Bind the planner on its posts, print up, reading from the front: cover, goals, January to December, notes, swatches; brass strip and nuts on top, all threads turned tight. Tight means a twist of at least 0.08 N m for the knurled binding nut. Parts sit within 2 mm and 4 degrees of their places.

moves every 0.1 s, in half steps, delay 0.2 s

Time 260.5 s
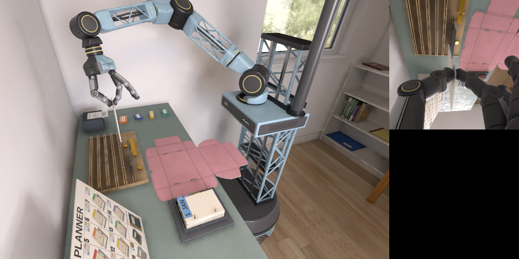C534 R423597443525594478588487545000t500488676i530595676m500509678r470595676e482524545

R576510424476492483500t500503499i500509496m500495498r500509496
R576510421474492484500i500509495m500496498r500509495
R574510422474492484500t500503499i500507496r500508495
R576512424474492484500i500506496m500496499r500506496
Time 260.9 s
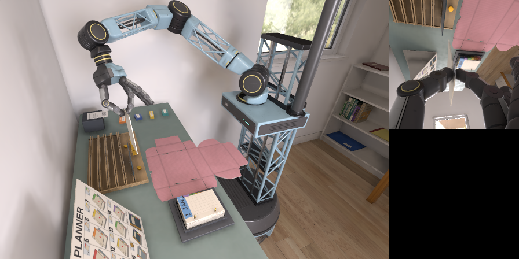C534 R439599426537586464584486553000t500487676i530605672m500509678r470604672e478531546

R576514424474492484500t500502499i500505496r500505497e469560505
R576512424474492484500i500504497r500504497e467566499
R574512422474492484500i500504498r500504498
R576514421474492484500i500503498m500496498r500503498
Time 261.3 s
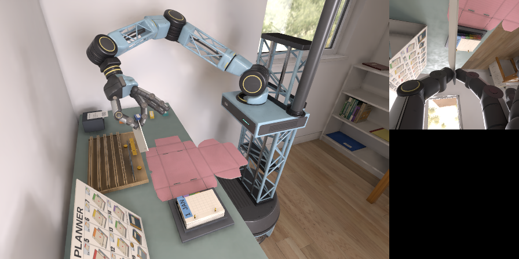C534 R455601409548574453579487560000t500487676i530611667m500509679r470611667e472542546

R577514422475492486500
R574514422475492486500i500501499r500501499
R576514421474492484500
R576514421474494484500
